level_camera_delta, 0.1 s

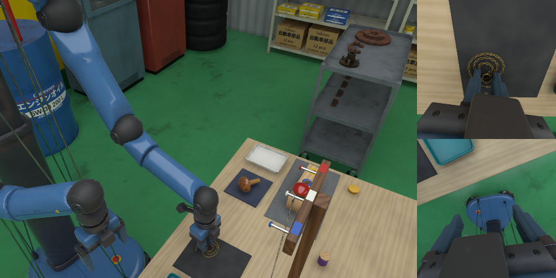R -261 777 455, 0 100 0, -66 0 -75, 94. L 1 940 578, 1 100 0, -66 0 -75, 22. Base. Camera 958, 1 65 76, 100 -1 0

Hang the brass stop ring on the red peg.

R500500500 L500501500500500500489 B500500500
